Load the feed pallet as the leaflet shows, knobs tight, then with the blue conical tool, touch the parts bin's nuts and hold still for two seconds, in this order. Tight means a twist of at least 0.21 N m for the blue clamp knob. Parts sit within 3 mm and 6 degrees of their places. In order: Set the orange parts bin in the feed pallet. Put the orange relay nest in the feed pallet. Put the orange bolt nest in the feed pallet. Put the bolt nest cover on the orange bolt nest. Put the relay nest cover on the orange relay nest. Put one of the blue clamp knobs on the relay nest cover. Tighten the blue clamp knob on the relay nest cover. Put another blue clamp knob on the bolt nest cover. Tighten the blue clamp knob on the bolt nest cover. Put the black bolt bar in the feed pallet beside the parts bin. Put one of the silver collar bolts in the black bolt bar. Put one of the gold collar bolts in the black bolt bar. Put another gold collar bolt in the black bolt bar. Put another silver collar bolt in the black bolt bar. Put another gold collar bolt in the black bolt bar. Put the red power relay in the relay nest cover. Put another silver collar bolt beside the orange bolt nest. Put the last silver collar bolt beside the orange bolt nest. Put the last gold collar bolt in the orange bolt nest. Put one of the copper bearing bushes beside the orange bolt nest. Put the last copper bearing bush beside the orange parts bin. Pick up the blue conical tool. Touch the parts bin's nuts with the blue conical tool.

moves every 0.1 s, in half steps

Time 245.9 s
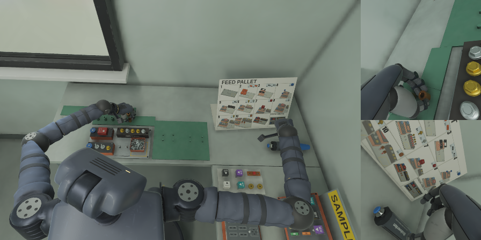C557 R639729382548588500500500600044t515506624i515587625m506544574r490540566l479539559e600674281 L443762419500600500429500429012t515465624i524438625m507438626r490460563l479461557e369702347

L500468500500498500500i499506498r500500497l501499497
L498444493500494500500r500500497e486464502
L496426482500490500500i499505499r500500497l500500498
L492432458500488500500t501489497r500500497l500500498
L489454427499488502500t501487496i499506498m499507497l500500498
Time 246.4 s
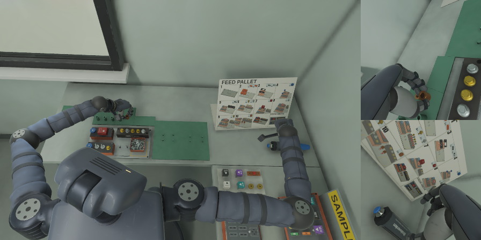C557 R639729382548588500500500600044t515506624i515587625m506544574r490540566l479539559e600674281 L442747412500600500435500424012t515466625i524439625m507439626r490460559l479460554e363694346

L485476406499488502500t501486496m499508497r500499498l500499498
L482492400500488500500t501485495i499507498r500499498l500499498
L484500398500486500500
L485502399497486500500r500499499l500499499e458502462
L486512410497488500500e468504467
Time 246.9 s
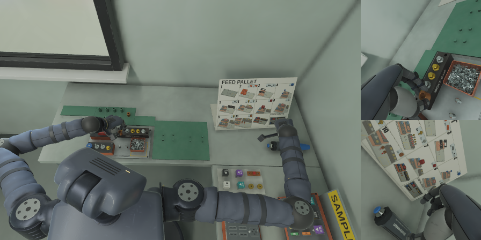C557 R639729382548588500500500600044t515506624i515587625m506544574r490540566l479539559e600674281 L437745385500600501445501416011t515466624i524439625m506439626r490459557l478459551e349693335

L490528429499490502500
L493540451499492502500r499499499
L495544473
L499534489498498499500
L500516497
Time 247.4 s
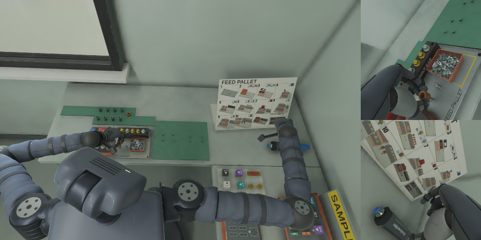C557 R639729382548588500500500600044t515506624i515587625m506544574r490540566l479539559e600674281 L436754376500600500450500413011t515466624i524439625m506439626r490458556l478458551e346699330

hold
hold
L498502499
L498504499502500501500
L498506499
L500508497
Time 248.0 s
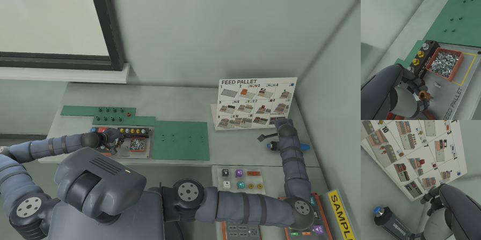C557 R639729382548588500500500600044t515506624i515587625m506544574r490540566l479539559e600674281 L435755376500600501450500414011t515466624i524439625m506439626r490458556l478458551e346700330

L500512500
L500514500
L500516500
L500518500
L500516500t500486496r500499500
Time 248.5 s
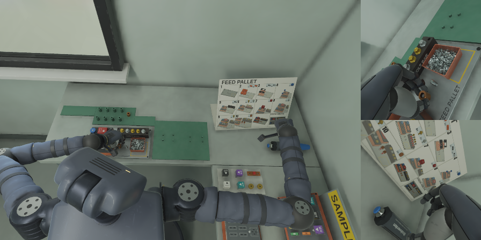C557 R639729382548588500500500600044t515506624i515587625m506544574r490540566l479539559e600674281 L435760376500600501450500414011t515466624i524439625m506439626r490458556l478458551e346702329

L498512499
L498506499
L500502500
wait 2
Lt500489496i499505498m500506497
Lt500496499i500502499m500502499
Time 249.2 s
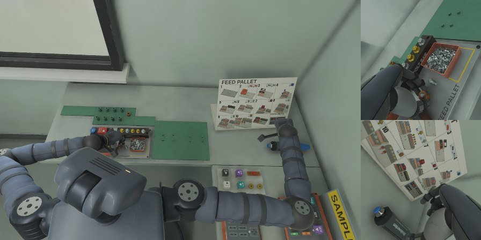C557 R639729382548588500500500600044t515506624i515587625m506544574r490540566l479539559e600674281 L435761376500600501450500413012t515466625i524439625m506439625r490457556l478458551e346703329

Lt500501500i500499500m500499500
L500498500t500502500i500498500m500498500
Lt500503500i500496500m500497500
Lt500504500i500496500m500496500
Lt500508500i500493500m500493500r500502503l501502502
Lt500506500i500496500m500495500r500503504l500501503
